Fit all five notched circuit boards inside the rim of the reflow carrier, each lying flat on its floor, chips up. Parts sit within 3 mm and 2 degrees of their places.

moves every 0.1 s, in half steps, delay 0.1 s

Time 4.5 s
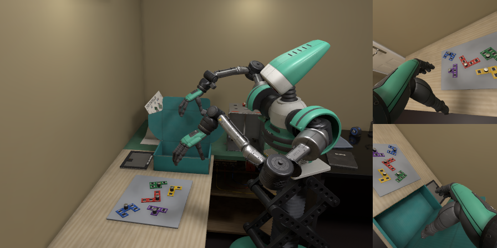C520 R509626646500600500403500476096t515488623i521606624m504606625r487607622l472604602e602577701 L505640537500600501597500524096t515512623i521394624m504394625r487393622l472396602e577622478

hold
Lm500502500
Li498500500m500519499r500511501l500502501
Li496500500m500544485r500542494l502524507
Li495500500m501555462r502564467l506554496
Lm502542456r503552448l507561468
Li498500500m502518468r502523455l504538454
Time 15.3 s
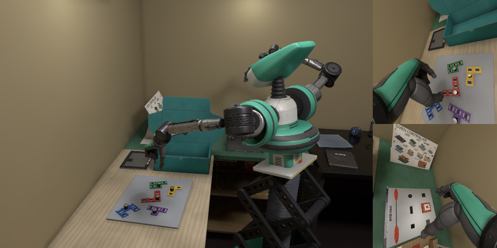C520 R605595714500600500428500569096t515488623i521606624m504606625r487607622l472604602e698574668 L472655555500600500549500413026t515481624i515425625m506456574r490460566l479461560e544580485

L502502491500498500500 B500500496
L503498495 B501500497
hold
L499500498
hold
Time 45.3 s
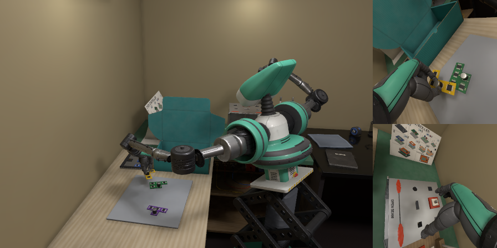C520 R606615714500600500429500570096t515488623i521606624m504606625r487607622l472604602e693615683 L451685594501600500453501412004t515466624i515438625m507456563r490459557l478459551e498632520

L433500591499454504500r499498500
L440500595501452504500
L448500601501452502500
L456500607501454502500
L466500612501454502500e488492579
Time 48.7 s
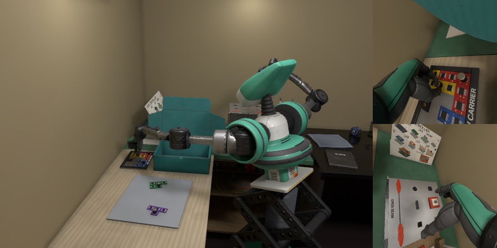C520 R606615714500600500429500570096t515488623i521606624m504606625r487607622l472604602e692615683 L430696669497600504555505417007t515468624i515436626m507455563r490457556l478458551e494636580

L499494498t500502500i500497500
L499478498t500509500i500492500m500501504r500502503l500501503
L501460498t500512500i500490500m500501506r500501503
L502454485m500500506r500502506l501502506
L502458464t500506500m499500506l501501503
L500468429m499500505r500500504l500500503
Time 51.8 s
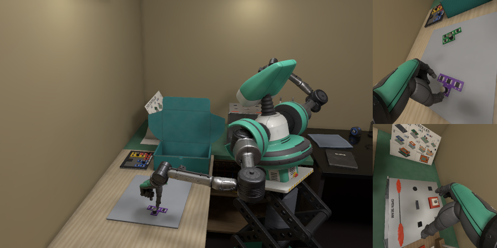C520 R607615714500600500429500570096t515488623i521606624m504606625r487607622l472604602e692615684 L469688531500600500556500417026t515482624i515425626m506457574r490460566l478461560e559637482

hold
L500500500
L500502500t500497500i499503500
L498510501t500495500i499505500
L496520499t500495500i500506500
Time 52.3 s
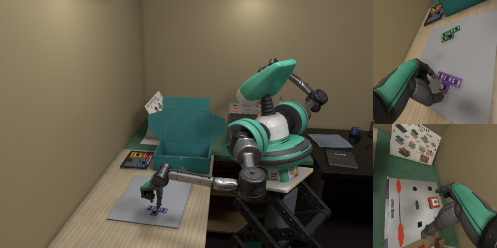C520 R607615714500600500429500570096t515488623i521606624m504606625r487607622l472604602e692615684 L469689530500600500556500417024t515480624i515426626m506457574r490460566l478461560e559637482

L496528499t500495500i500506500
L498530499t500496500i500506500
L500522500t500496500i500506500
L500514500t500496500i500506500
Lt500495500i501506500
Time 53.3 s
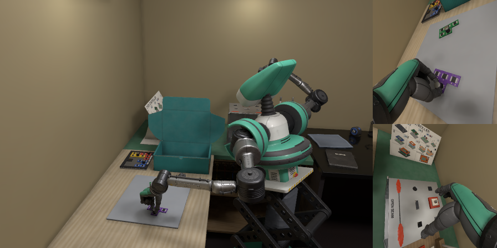C520 R607615714500600500429500570096t515488623i521606624m504606625r487607622l472604602e692615684 L468696530500600500556500417007t515470625i516440627m506457574r490460566l478461560e558638482

Lt501488496i502512495
Lm500500497r500500497l501499497
Lt501487496i502512496m500500497r500500497l501500498
Lt501489497i502510497m500500497l501500498
L500494500t500494499i500506499m500500497r500500497l500500498
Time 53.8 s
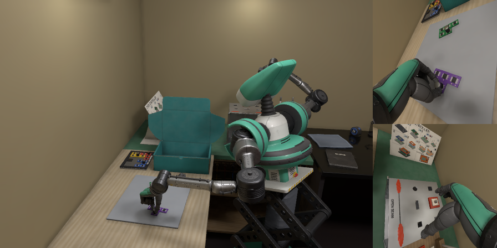C520 R607615714500600500429500570096t515488623i521606624m504606625r487607622l472604602e692615684 L468696530500600500556500417005t515469624i516441625m507456570r490460562l479460556e558638482

L500474500m500500497l500500498
L499454502r500499498l500499498
L491450513
L482460530e473496502
L461474557502498499500e445496506
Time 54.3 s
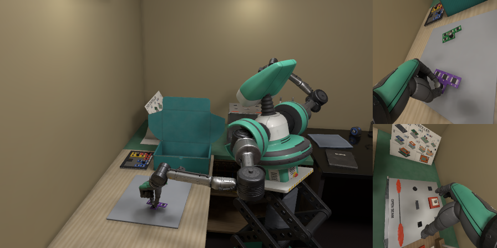C520 R607615714500600500429500570096t515488623i521606624m504606625r487607622l472604602e692615684 L467688531500600500556500417006t515470625i516441626m507456567r490459559l479459553e558636482

L443482583502496499500e420488511
L437492600500494500500e404486520
L437496606500494500500t501492498i501507497r500499500e398488530
Re503496495 L440500607t502491498i502509497m500499499r500499499
L444500608500496500500t502490497i502510497m500499498l500500499
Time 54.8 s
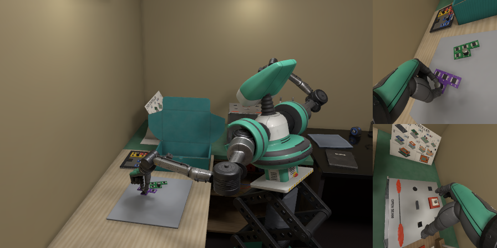C520 R606615714500600500429500570096t515488623i521606624m504606625r487607622l472604602e692615684 L453685554501600500559500419006t515470625i516441626m507456566r490459559l479459553e538634486

L449500611500494500500t502488497m500499498r500499498l500499498
L452498612502494501500t501487496i501512496m500500498
L454498613502494501500m500500498r500499498
L456498613l500500499
L460500614501496502500
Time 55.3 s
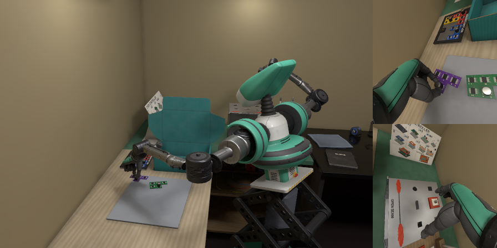C520 R606615714500600500429500570096t515488623i521606624m504606625r487607622l472604602e693615683 L441685583502600501562500422005t515469624i516441626m507455564r490457557l478458552e514630500

L463500615501494502500
L467500616501494502500e437492591
L470500617500494500500e446488595
L472498619501494502500e453488601
L477500619502494501500
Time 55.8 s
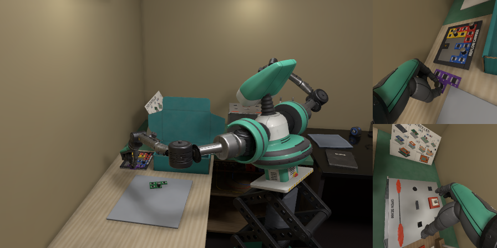C520 R606615714500600500429500570096t515488623i521606624m504606625r487607622l472604602e693615683 L432685613503600501566499425005t515468624i516441626m507455563r490457556l478458551e497628523

L479502621
L483504620500496500500
L487506618500494500500
L489508614501494502500
L494512585
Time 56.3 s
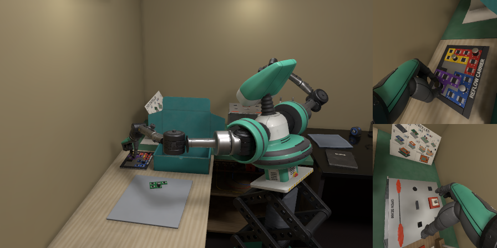C520 R606615714500600500429500570096t515488623i521606624m504606625r487607622l472604602e693615683 L428686645504600502569499427005t515468624i516441626m507455563r490457556l478458551e489629552

L497514553501498502500e505502559
L496510522
Lt502492498i502510497
Lt501495499i501507498m500500501r499500501l501500501
Lm500500502r500500502l501501502
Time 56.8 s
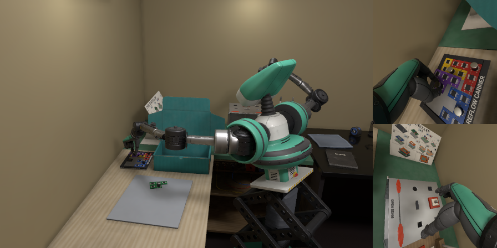C520 R606615714500600500429500570096t515488623i521606624m504606625r487607622l472604602e693615683 L427688655503600502570500428006t515469624i516441626m507455563r490457556l478458551e490630566

Lm500501503r500501502
Lr500501502
L499506498502500501500
L499516498503500503500
L501526498503498503500
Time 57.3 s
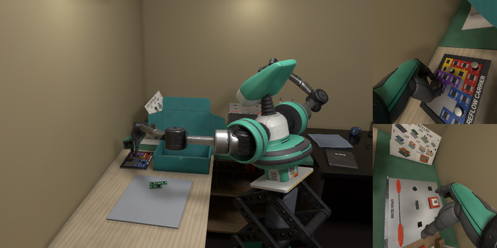C520 R607615714500600500429500570096t515488623i521606624m504606625r487607622l472604602e693615683 L427689655502600503570501428006t515470625i516441626m507456566r490458559l479459553e490630566

L502528499
L500526500
L500518500
L500512500
hold
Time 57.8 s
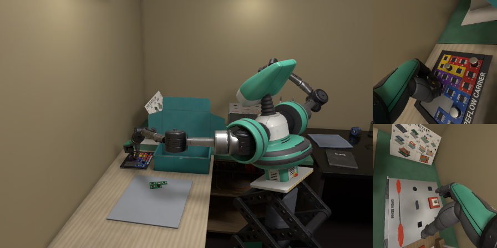C520 R606615714500600500429500570096t515488623i521606624m504606625r487607622l472604602e693615683 L427695655501600504570503429006t515470625i516442626m507456566r490458559l479459553e490633565

L501504502t501491498l500500501
L501506502t501490498i501508498r500500499
L500506500500502500500t501489497i501509497m500499499r500499498l500499499
Lt501488497i501510497m500499498
L500506500500500500500t501487496i502511496r500499498l500499498
Lm500500498
hold
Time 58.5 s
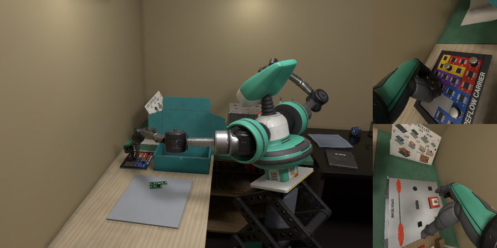C520 R607615714500600500429500570096t515488623i521606624m504606625r487607622l472604602e693615683 L427695655500600505570503429006t515470625i516442626m507455564r490458557l478458552e490633565

hold
L500500500
L502498499
L502498499
Lt501491498i501508498
L501500498t501494499i501505499m500500501
L502504499m500500502r500500501l501501501
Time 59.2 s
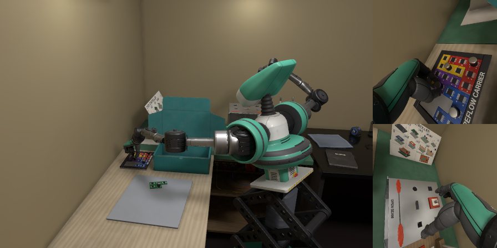C520 R606615714500600500429500570096t515488623i521606624m504606625r487607622l472604602e693615683 L428696655500600505570503429006t515469624i516442626m507455563r490457556l478458551e490633565

L498506501499500498500r500501502l501501502
L497504505499500496500i501507498m500500502
L497500503
hold
Lt501491498
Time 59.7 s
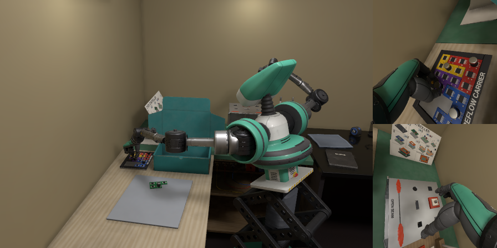C520 R607615714500600500429500570096t515488623i521606624m504606625r487607622l472604602e693615683 L427696655502600504570502429007t515470625i516441626m507455566r490458558l479459553e490634566

Lt501493498
Lt500495499i500504499
Lt500498500i500502500
Lt500501500i500499500
Lt500501500i500499500
L500500500t500502500i500498500
L500498500t501502500i500497500
L500494500t501506500i500493500m500500501r500500501l500500501
L500478500t500510499i499488499m500502504r500500503
L501462496t499510499i499487499r500500504l500501502
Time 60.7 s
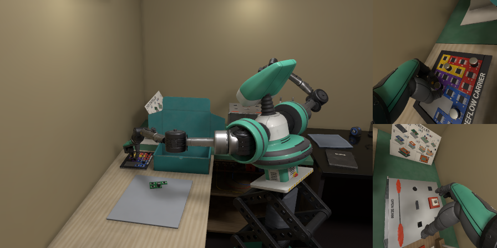C520 R606615714500600500429500570096t515488623i521606624m504606625r487607622l472604602e693615683 L427696655502600504570501429015t516475625i516436626m507455567r490458559l478459554e490633567

L501454483500496500500t499505499m499501504
L504458463498492501500t500501500m499499504l500500502
L510468428498484501500i500499500m500499504r500500502l500500502e497468420
L518478397498476501500
L527488380498472501500r500500502l500500502
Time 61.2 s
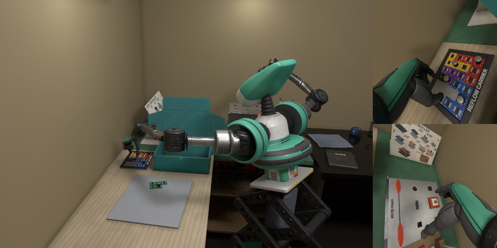C520 R606615715500600500429500570096t515488623i521606624m504606625r487607622l472604602e693615683 L428686644501600503576501435026t515482624i515424625m506456573r490458563l478460557e489628557

L537496379498470499500
L545500385498470499500r500501501
L551500389498470499500r500501501l501500501
L560500393498472499500
L568500397498470499500
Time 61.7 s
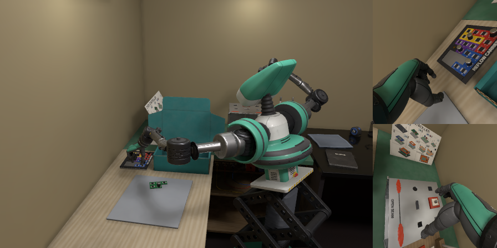C520 R606615714500600500429500570096t515488623i521606624m504606625r487607622l472604602e693615683 L439685615500600503590501457026t515482624i515425625m507456574r490459565l478460559e495627527

L575502401498470499500l500501501
L583506407498470499500
L589510413495472497500
L588510422495474497500e560514441
L571514442498480499500e546514457
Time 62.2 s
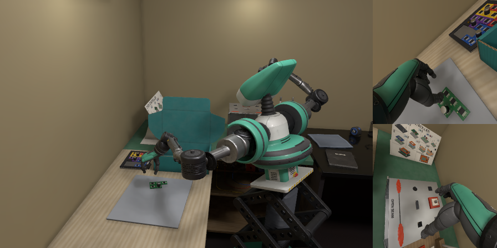C520 R607615714500600500429500570096t515488623i521606624m504606625r487607622l472604602e693615683 L459686591499600501598501481026t515482624i515425625m507456574r490459566l478461560e509630505

L548516465498486499500e531510476
L523512485e512504492
hold
hold
hold
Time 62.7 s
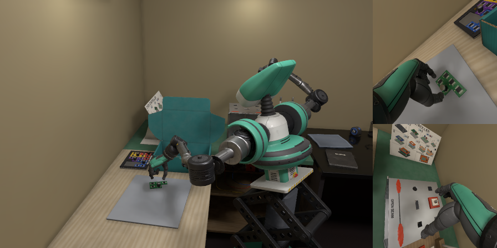C520 R607615714500600500429500570096t515488623i521606624m504606625r487607622l472604602e692615683 L468689584500600500599500490026t515482624i515425625m507456574r490459566l478461560e516632498

L502510499t500495500i500505500
L504522499
L504532499i500505500
L502532499t500496500i500505500
L501524498t500496500i500505500
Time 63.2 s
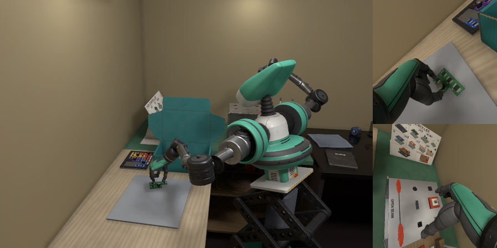C520 R606615714500600500429500570096t515488623i521606624m504606625r487607622l472604602e692615683 L469694584500600500599500490019t515477624i515430625m507456574r490459566l478461560e516632499

L500514500i500505500
L500506500t500496500i500505500
Lt500496500i500505500
Lt500496500i501505500
Lt500496500i501505500
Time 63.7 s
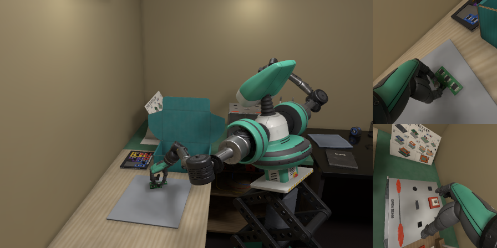C520 R606615714500600500429500570096t515488623i521606624m504606625r487607622l472604602e692615683 L469696584500600500599500490010t515471624i515437626m507456574r490459566l478461560e515632499

Lt500496500i501505500
Lt499500500i500502500
Lt500496499i500505498
Lt500491497i501509496m500500497r500500497l501500498
Lt501488496i502512496
Li502511497m500500497r500500497l501500497
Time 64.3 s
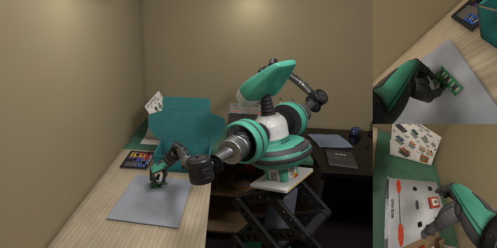C520 R606615714500600500429500570096t515488623i521606624m504606625r487607622l472604602e692615683 L469696584500600500599500490006t515469624i516440625m507456574r490459565l479461559e515632499

L500494500m500500497r500500497l501500497
L500474500m500500497
L498454501m500500497r500500497l500500498
L487450506m500500497r500500497l500500498
L470460513502502499500
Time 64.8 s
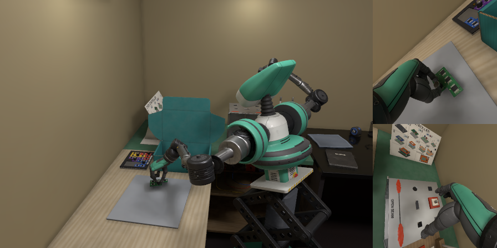C520 R606615714500600500429500570096t515488623i521606624m504606625r487607622l472604602e692615683 L468692584500600500599500490005t515468624i516441626m507456568r490460561l479461555e516632499

L442474529502506499500m500500497r500499497l500499498
L419484544502510499500
L411490557500512500500i501511496m500500497l500499498
L414496563500512500500e442484565
L420500569502512501500t502490497m500499498r499499499l500499499e446478572
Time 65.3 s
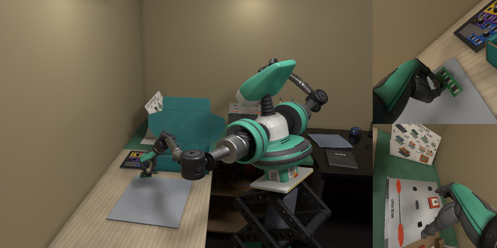C520 R606615714500600500429500570096t515488623i521606624m504606625r487607622l472604602e692615683 L453685592501600501599499484005t515468624i516441626m507456565r491459557l479460552e507630507

L426498576503510503500e453480574
L434500582502510501500
L440502588502512501500
L448502592502512501500
L457504596502512501500
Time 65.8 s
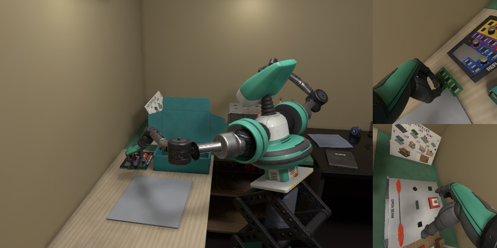C520 R606615714500600500429500570096t515488623i521606624m504606625r487607622l472604602e692615683 L435685613501600502597499474006t515469624i516441625m507455563r490458556l478459551e495626528

L465506602502510501500e477496600
L473510600502510501500e484498601
L481512578501508502500
L489514549
L496510522501502502500
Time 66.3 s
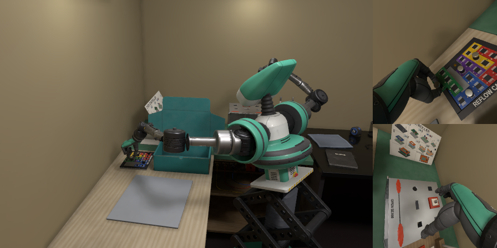C520 R606615714500600500429500570096t515488623i521606624m504606625r487607622l472604602e692615683 L426687637502600503594499465006t515469624i516441625m507455563r490458556l478459551e489626552

hold
hold
hold
L500512500502498506500
L502522499501496510500
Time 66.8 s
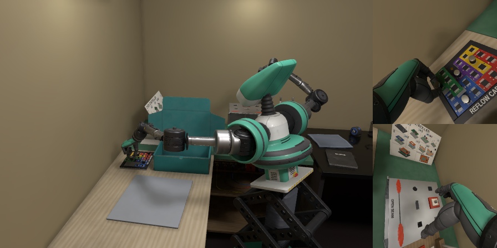C520 R607615714500600500429500570096t515488623i521606624m504606625r487607622l472604602e692615683 L426688640501600503593500464006t515469624i516441625m507455563r490458556l478459551e489627555

L501528498500498508500
L502526499
L500522500
L501516502
L500508500
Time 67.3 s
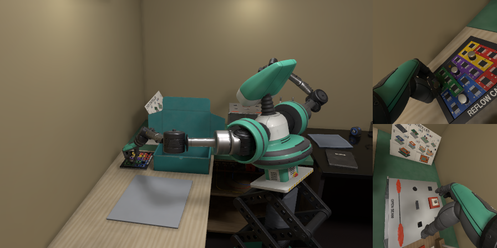C520 R606615714500600500429500570096t515488623i521606624m504606625r487607622l472604602e692615683 L426695640496600503594505465006t515469624i516441625m507455563r490458556l478459551e489629555

L500504500
L499502498
L500502500
hold
hold
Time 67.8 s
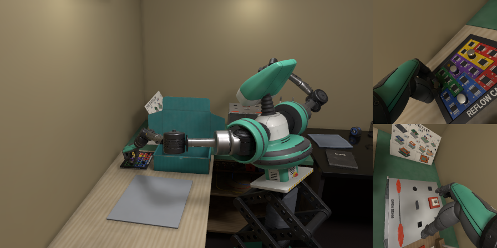C520 R606615714500600500429500570096t515488623i521606624m504606625r487607622l472604602e692615683 L426696640496600503594505465006t515469624i516441625m507455563r490458556l478459551e489630555

L502500499
hold
Lt501492498i501508497r500499500
Lt500497499i500503499
L500498500t500501500i500499500r500501500
Lt500502500i500499500r500501500
Lt500502500i500499500
L500498500t500502500i500498500
L500492500t500505500i499493500m500500502r500500501l500501501
L500476500t500511501i499487500r500501502l501502503
L501458498i499488500m499501507r500501506l500501505
